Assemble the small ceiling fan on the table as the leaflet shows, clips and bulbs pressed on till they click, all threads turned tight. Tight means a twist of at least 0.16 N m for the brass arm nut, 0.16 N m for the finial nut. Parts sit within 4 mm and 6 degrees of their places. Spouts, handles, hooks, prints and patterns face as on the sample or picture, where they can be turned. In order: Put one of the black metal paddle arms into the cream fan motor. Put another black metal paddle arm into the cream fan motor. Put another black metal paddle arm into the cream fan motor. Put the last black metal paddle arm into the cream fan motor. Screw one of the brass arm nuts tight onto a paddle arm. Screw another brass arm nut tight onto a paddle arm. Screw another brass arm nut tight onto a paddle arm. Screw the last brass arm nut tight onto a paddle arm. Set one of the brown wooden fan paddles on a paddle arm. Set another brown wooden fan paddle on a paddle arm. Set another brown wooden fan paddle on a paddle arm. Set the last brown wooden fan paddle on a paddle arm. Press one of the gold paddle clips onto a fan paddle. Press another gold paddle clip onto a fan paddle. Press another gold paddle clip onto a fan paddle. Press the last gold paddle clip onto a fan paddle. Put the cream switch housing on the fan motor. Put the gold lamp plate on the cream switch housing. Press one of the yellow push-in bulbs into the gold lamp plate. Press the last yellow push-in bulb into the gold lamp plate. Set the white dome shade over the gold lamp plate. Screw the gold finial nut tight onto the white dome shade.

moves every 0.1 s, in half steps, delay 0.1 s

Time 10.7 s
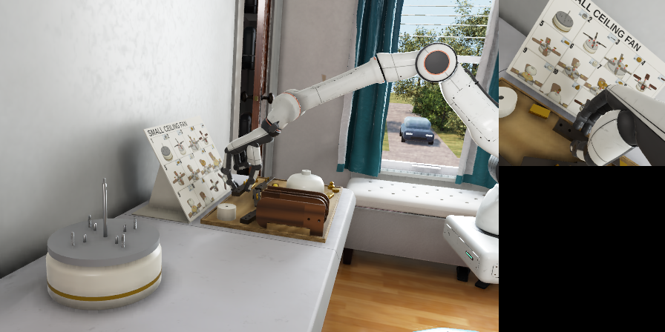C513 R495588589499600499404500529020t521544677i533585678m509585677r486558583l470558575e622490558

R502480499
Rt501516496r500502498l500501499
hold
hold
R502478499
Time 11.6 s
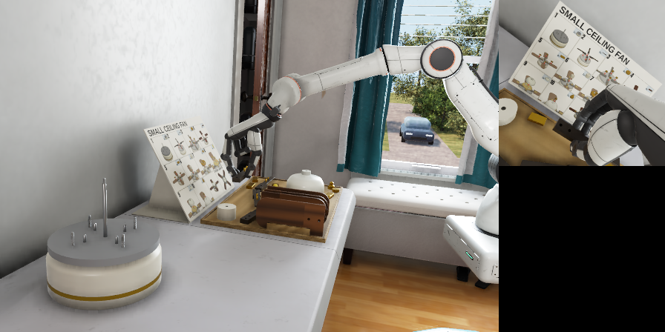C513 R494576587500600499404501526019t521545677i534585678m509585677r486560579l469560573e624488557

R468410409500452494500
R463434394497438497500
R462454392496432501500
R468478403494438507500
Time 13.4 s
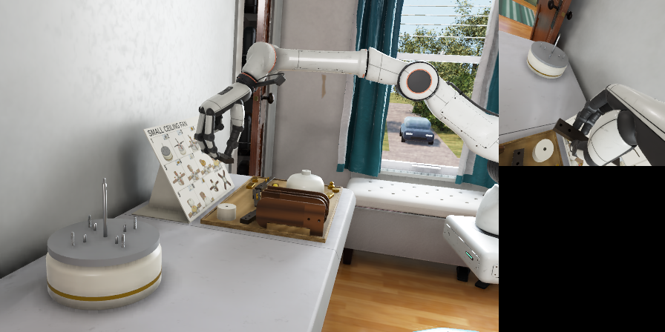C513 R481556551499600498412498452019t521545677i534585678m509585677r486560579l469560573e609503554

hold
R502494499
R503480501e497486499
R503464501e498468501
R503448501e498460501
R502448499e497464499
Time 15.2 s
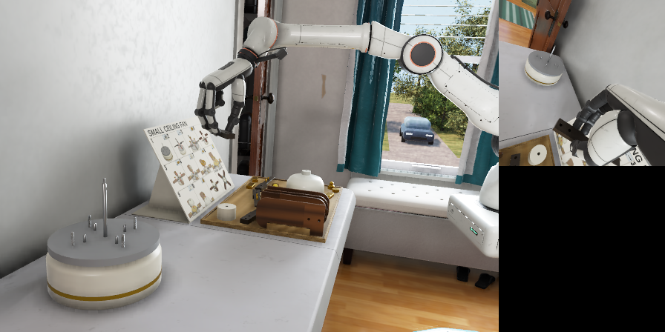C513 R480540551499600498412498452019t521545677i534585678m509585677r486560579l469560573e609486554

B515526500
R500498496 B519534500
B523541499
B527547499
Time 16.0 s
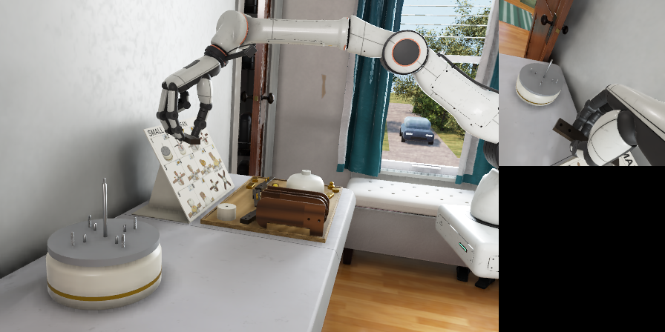C513 R459540521499600499412499453019t521544677i534585678m509585677r485561580l469560573e587486524

B534559500
B532556499
B531553499
B528549500
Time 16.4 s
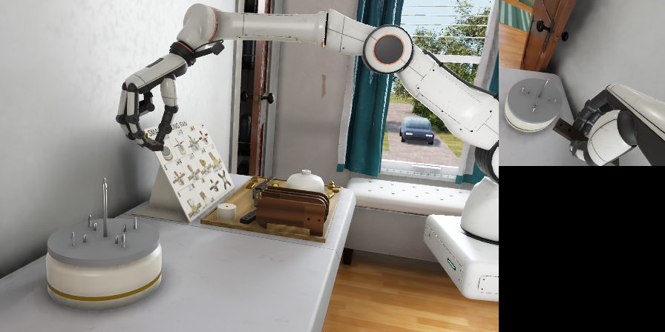C513 R442540497499600499412499453019t521544677i534585678m509585677r485561580l469560573e570486500

B524543500
B520536500
B516528500
B512520500
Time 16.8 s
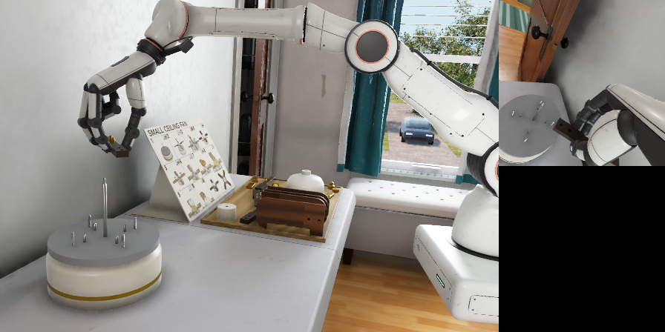C513 R429540479499600499412499453019t521544677i534585678m509585677r485561580l469560573e558486482

B507511500
hold
hold
R503496501499500503500
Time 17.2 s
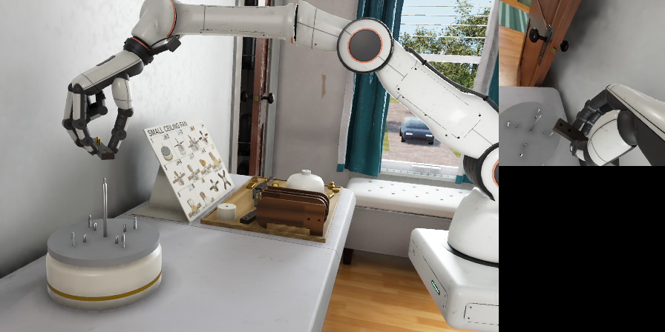C513 R425540474499600499412499453019t521544677i534585678m509585677r485561580l469560573e554486477

hold
hold
hold
R506492500500510494500
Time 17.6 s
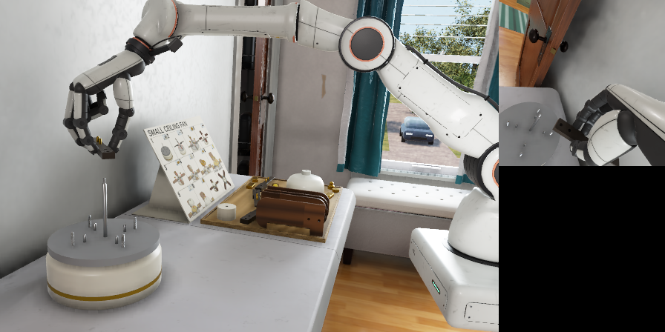C513 R425540474498600499412498453019t521544677i534585678m509585677r485561580l469560573e555485477

R512486497501522487500
R519488493503538480500
R526496490504554473500
R532504489507564474500
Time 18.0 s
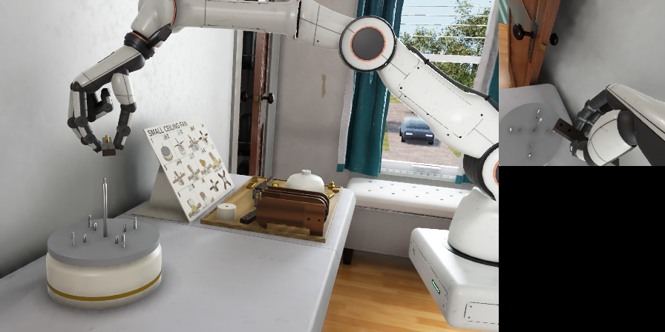C513 R429538473510599498404509473019t521544677i534585678m509585678r485561580l469560573e554485475

R537510490511566479500
R541516488515566488500
R542524488516566496500
R544532487517560504500
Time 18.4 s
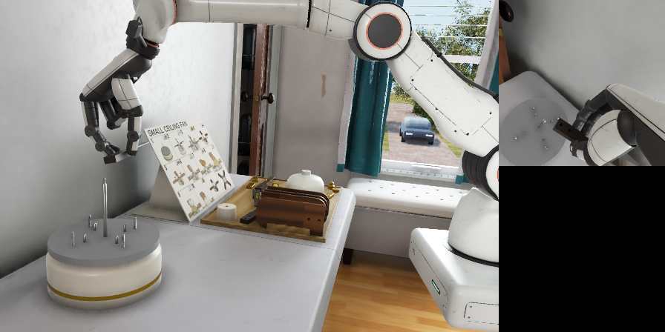C513 R437542471521598496405521523019t521544677i534585678m509585678r485561580l469560573e558480468

R545538489515554511500
R543550489514548518500
R541562490513540521500
R535572491509530518500
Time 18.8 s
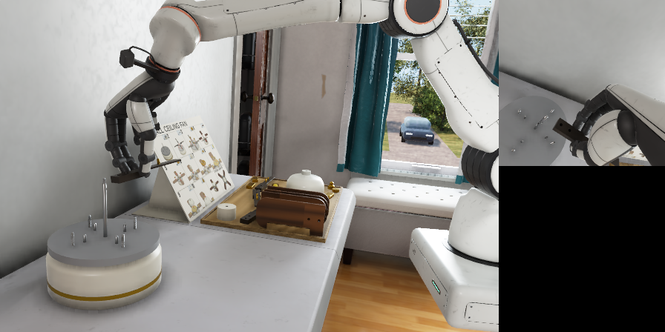C513 R445551469509600498420508560019t521544677i534585678m509585678r485561580l469560573e569469461

R527574492505518513500
R517562495503508507500
R509542501501504504500
R504520500
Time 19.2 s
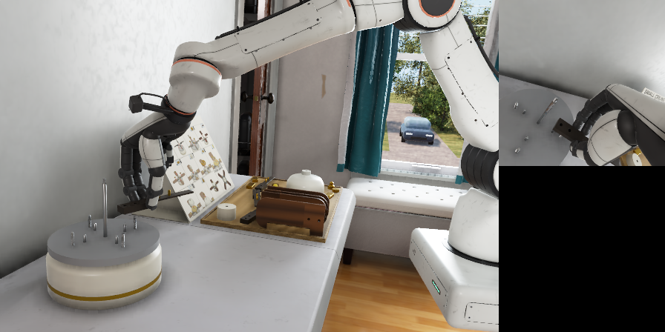C513 R448566467499600501428499569019t521544677i534585678m509585677r485561580l469560573e573467459

hold
hold
Rt501514496i498492497
hold
R501504504
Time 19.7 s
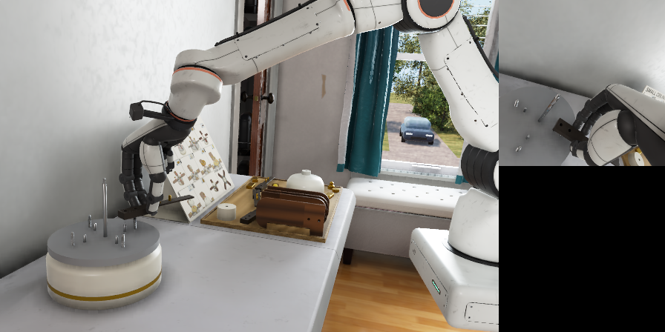C513 R449567467499600501428499570019t521544677i534585678m509585677r485561580l469560573e573467458

R498510505498498501500
R498514505
R501514502
R503508501501500502500
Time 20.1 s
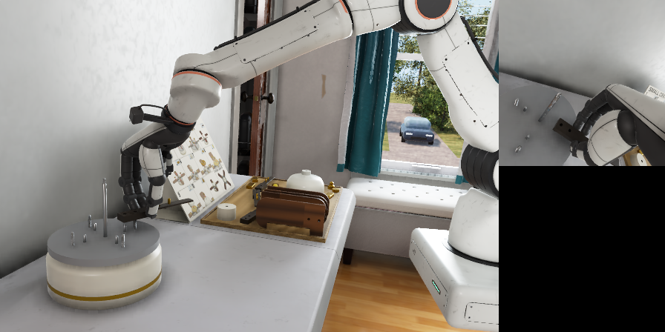C513 R448570468499600500428499569020t521544677i533584677m509585677r485561580l469560573e572468459

hold
R501496502
hold
hold
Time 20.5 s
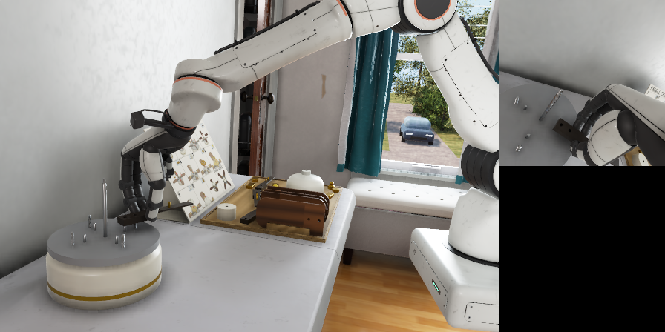C513 R448571468499600501428499569020t521544677i533584677m509585677r485561580l469560573e571468459

R503504501
R503512501
R503518501
R503516501
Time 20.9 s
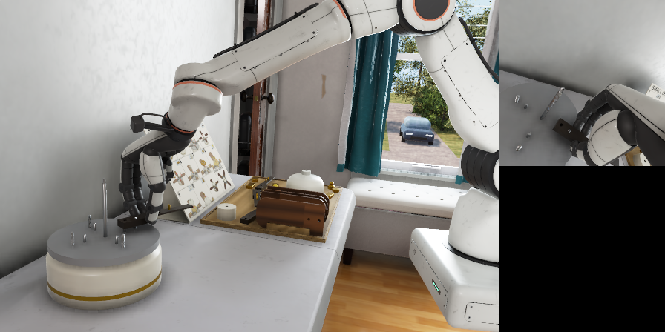C513 R448573468499600501428499569020t521544677i533584677m509585677r485561580l469560573e571468459

R503508501
hold
hold
R503500501t500510498i500495499m500496498
Rt500502500i500499500m500499500
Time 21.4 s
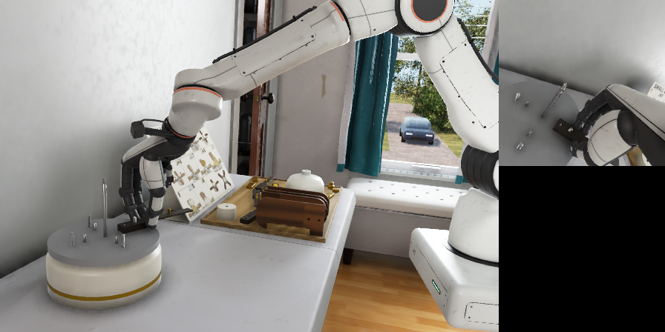C513 R448575468499600500428499569020t521544677i533584677m509585677r485561580l469560573e570469458

Rt500499500i500501500m500501500
Rt500498500i499501500m500501500
Rt500498500i500502500m500502500
Rt500497500i500502500m500502500
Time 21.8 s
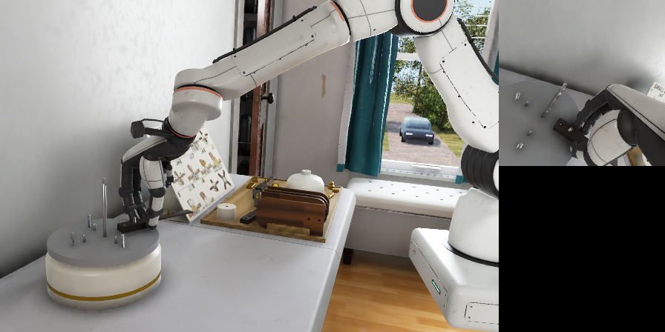C513 R448575468499600500428499569023t521543677i533586678m509587678r485561580l469560573e570469458

Rt500495500i500505500m500506500r500499502l500499502
Rt500495500i500505500r500500505l501497507
Rt500495500r500498505l501498505
Rr500498509l501497507
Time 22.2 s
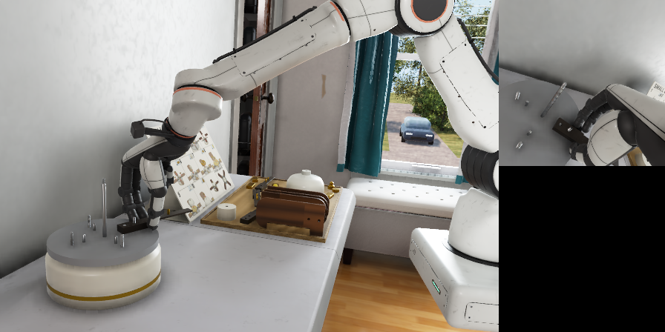C513 R448575468499600500428499569031t521539676i533592678m509592678r485560583l469558577e570469458

Rl501498505
R500498500r500499506l501498504
Ri500501500r500500503l501500503
Rt500499500r500500502
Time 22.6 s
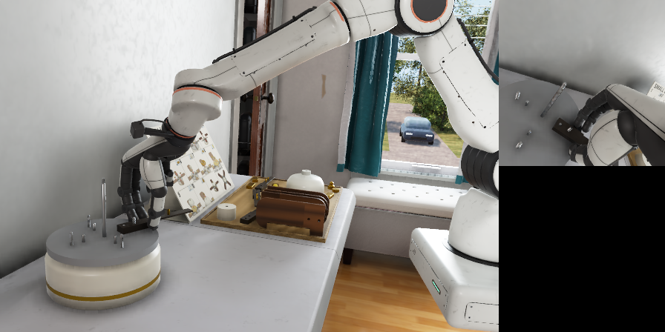C513 R448575468499600500428499569034t521537676i533593678m509593678r486558591l469555583e570469458

R503498501r500499502
Rt500500501
hold
Rt500501500
R503492501t500501500
R503476501
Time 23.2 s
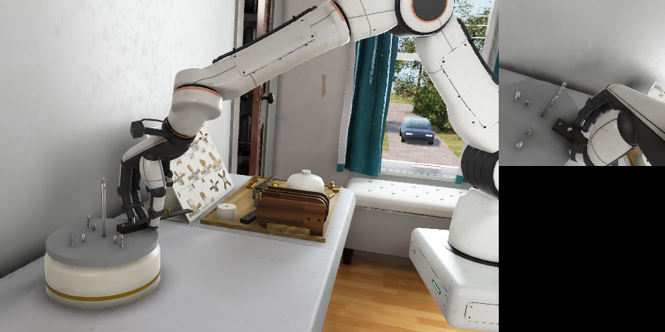C513 R448575468499600500428499569034t521538677i533593678m509593678r486557594l470556584e570469458

R500450500t500501500
R497414497502504499500
R491388488504512500500
R479384469509528505500t500501500
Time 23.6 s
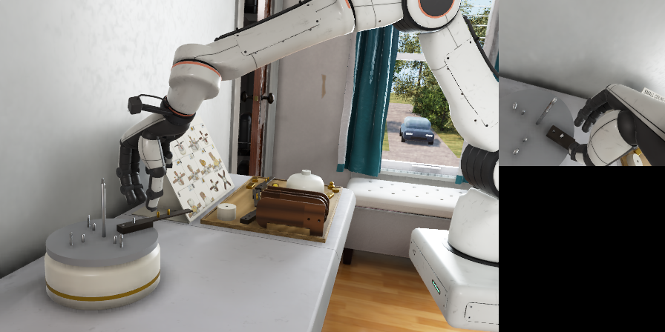C513 R447562467499600501429498571033t521539677i533593678m509593678r486557594l470556584e573467458

R469400454513542510500
R464430447513550512500
R466454447511554517500
R468478452506554521500
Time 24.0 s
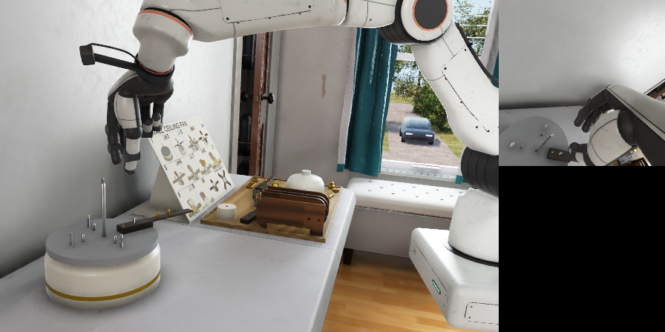C513 R440542458492599510456487589032t522540677i533593678m509593678r486557594l470556584e567473451

R472490457501550523500
R479504469498538518500
R489512483498524512500
R498510494
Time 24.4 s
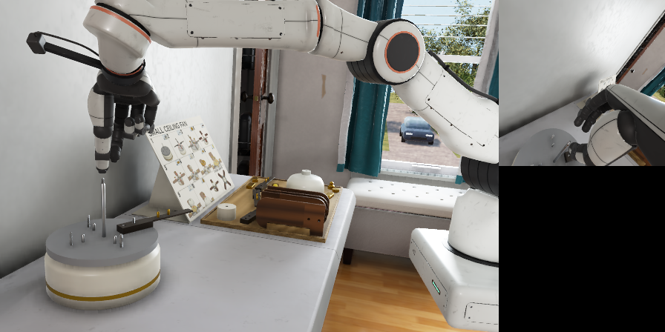C513 R434541450482597515489483598032t522540677i533593678m509593678r486557594l470556584e554490442

hold
R501498502500500500500
hold
hold
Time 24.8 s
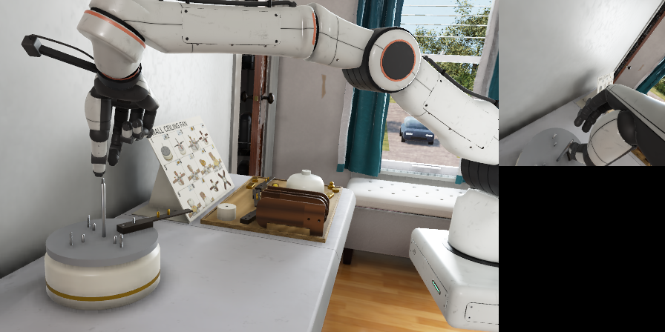C513 R434542450481597515491483598032t522540677i533593678m509593678r486557594l470556584e552493440

hold
hold
hold
R503496503
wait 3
R503512501t500506500i500496500m500495500
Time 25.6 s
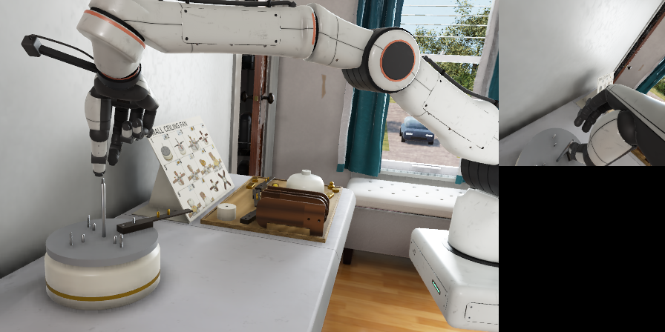C513 R434542450481597515491483598032t522540677i533593678m509593678r486557594l470556584e552493440

R501528502
R501550502i500496500m500495500
R503566501t500503499i500499500m500498499
R503580501t501511497i500495499m500495498r500501497l500500498
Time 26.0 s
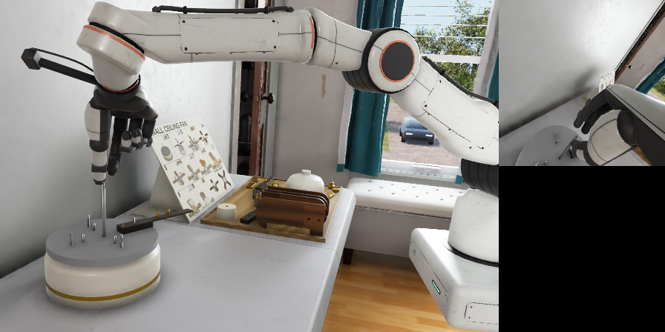C513 R433548450481597515491483598023t522545677i533590678m509588678r486557594l470556584e552493440

R503582501t500501500i501500500m500499500r500501500l501500500
R503576503t500506498i500497499m500497499r500500498l500500499
R503564501t499494501i500500501m500502501r500500502l500500501
R503544501l500500501
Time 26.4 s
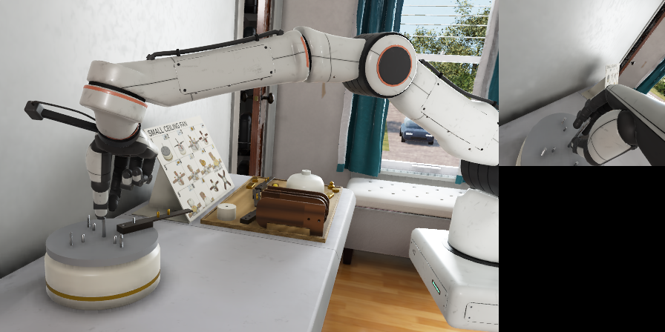C513 R434566450481597516491482598015t522550676i534588677m509585677r486558593l470556584e551495440

R503528501
Rt500498501
R503502501
hold
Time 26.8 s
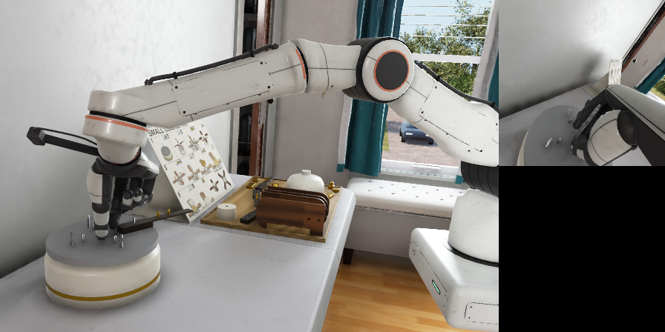C513 R434573450481597516491483598020t521546676i534587678m509587678r486557594l469556585e550497440

hold
Rt500503500i500496500m500498500
Rt500505500i500494500m500496500
Rt500505500m500496500
Rt500504500m500496500
